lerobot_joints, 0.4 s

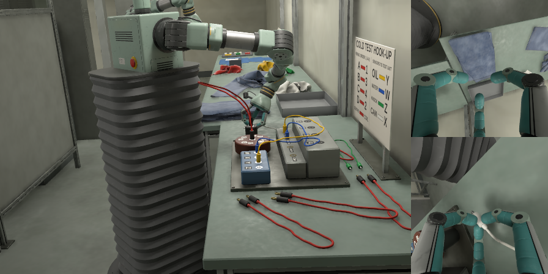R joints 81 35 -119 89 143 -85 82, 367 -190 45, -56 16 -81, 78 -22 -58, 10, tips 0 -13 130, 12 5 132, -12 5 132. L joints 107 57 -85 116 134 -121 -10, 475 293 371, 26 4 -97, 33 94 13, 44, tips 0 30 133, 26 -15 132, -26 -15 133. Torso joints 455. Base. Camera -799 -1539 561, 55 78 -29, 80 -59 -8
{"right_j1.pos": 81.1, "right_j2.pos": 35.1, "right_j3.pos": -118.9, "right_j4.pos": 88.6, "right_j5.pos": 142.8, "right_j6.pos": -84.9, "right_j7.pos": 81.6, "right_grip.pos": 7, "right_thumb_x.pos": 0.0, "right_thumb_y.pos": -12.9, "right_thumb_z.pos": 129.8, "right_index_x.pos": 12.2, "right_index_y.pos": 5.1, "right_index_z.pos": 132.2, "right_middle_x.pos": -12.4, "right_middle_y.pos": 5.3, "right_middle_z.pos": 132.2, "left_j1.pos": 107.2, "left_j2.pos": 56.5, "left_j3.pos": -85.0, "left_j4.pos": 115.5, "left_j5.pos": 134.1, "left_j6.pos": -120.8, "left_j7.pos": -10.0, "left_grip.pos": 31, "left_thumb_x.pos": 0.0, "left_thumb_y.pos": 30.1, "left_thumb_z.pos": 132.5, "left_index_x.pos": 25.7, "left_index_y.pos": -14.8, "left_index_z.pos": 132.4, "left_middle_x.pos": -25.8, "left_middle_y.pos": -15.0, "left_middle_z.pos": 132.6, "t1.pos": 455.0, "forward.pos": 0.0, "left.pos": 0.0, "turn_left.pos": 0.0}

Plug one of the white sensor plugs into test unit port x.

{"right_j1.pos": 81.8, "right_j2.pos": 35.4, "right_j3.pos": -118.9, "right_j4.pos": 89.2, "right_j5.pos": 143.3, "right_j6.pos": -85.3, "right_j7.pos": 82.0, "right_grip.pos": 0, "right_thumb_x.pos": 0.0, "right_thumb_y.pos": -9.6, "right_thumb_z.pos": 128.5, "right_index_x.pos": -0.4, "right_index_y.pos": 1.4, "right_index_z.pos": 123.6, "right_middle_x.pos": 0.3, "right_middle_y.pos": 1.6, "right_middle_z.pos": 123.6, "left_j1.pos": 107.2, "left_j2.pos": 56.5, "left_j3.pos": -84.9, "left_j4.pos": 115.5, "left_j5.pos": 134.1, "left_j6.pos": -120.8, "left_j7.pos": -10.0, "left_grip.pos": 31, "left_thumb_x.pos": 0.0, "left_thumb_y.pos": 30.8, "left_thumb_z.pos": 133.0, "left_index_x.pos": 25.8, "left_index_y.pos": -14.7, "left_index_z.pos": 132.3, "left_middle_x.pos": -26.0, "left_middle_y.pos": -14.7, "left_middle_z.pos": 132.5, "t1.pos": 455.0, "forward.pos": 0.0, "left.pos": 0.1, "turn_left.pos": 0.0}
